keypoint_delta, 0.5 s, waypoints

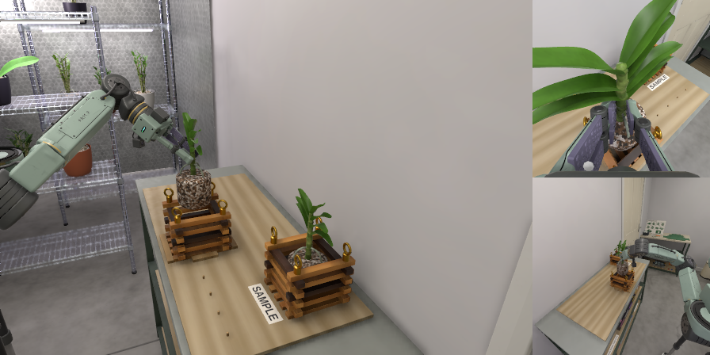R -195 356 924, 76 61 -20, -26 0 -97, 14. Base. Camera 1454, 1 41 91, 100 -2 0

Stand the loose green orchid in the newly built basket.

R497570500503496494505495503 B500500500
